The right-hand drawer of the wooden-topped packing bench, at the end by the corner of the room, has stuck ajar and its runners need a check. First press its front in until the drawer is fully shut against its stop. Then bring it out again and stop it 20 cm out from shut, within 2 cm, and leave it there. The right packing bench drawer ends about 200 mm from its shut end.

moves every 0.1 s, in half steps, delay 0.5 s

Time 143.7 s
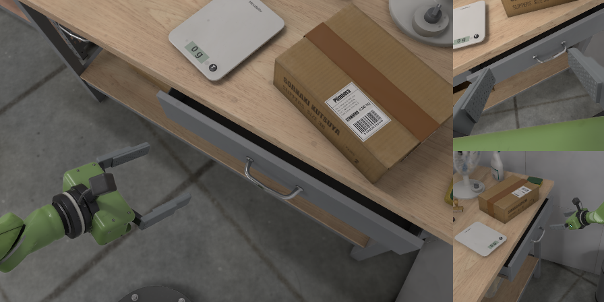C569 R463652297566554552563496423104

hold
R506510498498504507500
R514528493494512519500
R522542490493518528500
R523548487495522534500
R521548486498520535500
R519546487500520536500
R519544489502520535500
R520542491507520536500
R518542491509520535500
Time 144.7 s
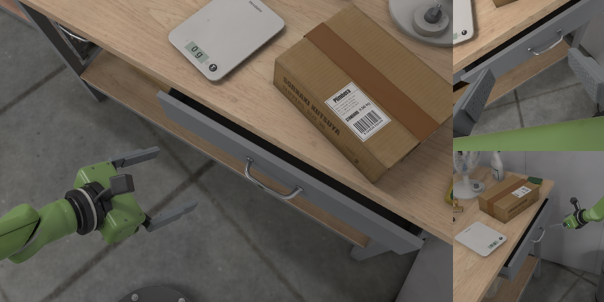C569 R466658296563564544557501418104

R518542491510520535500
R519540493514520533500
R519540493516520532490
R518540496518520532500
R518538498522520530480
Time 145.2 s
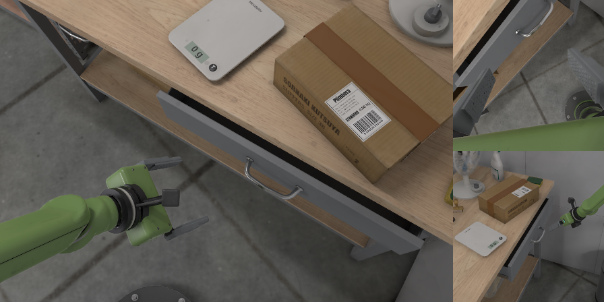C569 R471670293545581536537520409104

R521538499523520528500
R523536500524520525485
R523536500526522525500
R525536499527522522488
R529538502528524519500
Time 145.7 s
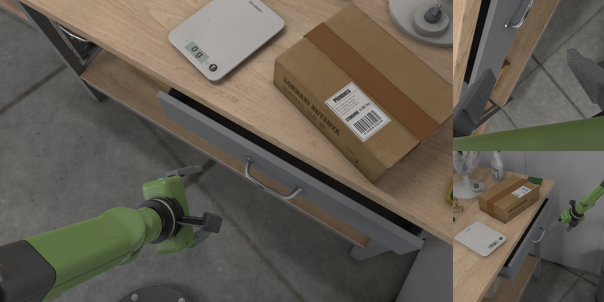C569 R475679292530587540515537408096

R531538504529524515488
R534540505530526512500
R537542503531528508500
R543546506530528502500
R548546508528528494500
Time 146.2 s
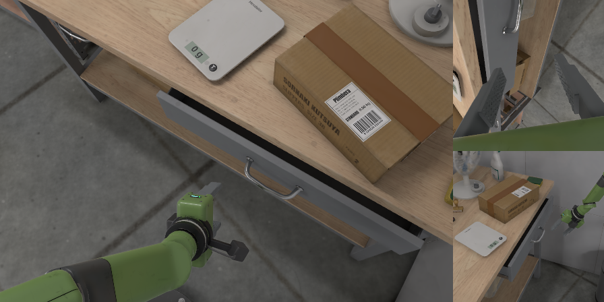C569 R481688292520581554490557418065

R550546514525528487500
R550544516520526480500
R536534512513518483500
R520518508507510489500
hold
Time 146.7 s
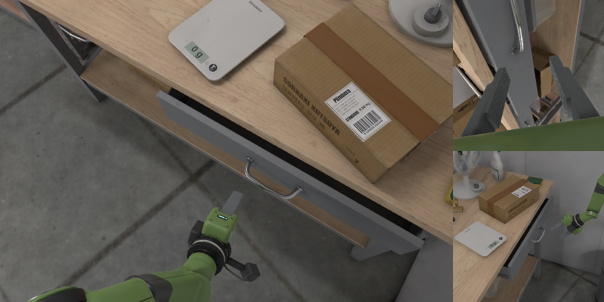C569 R489699293528567568470574440055

hold
hold
R507510514
R517524528
R526536544
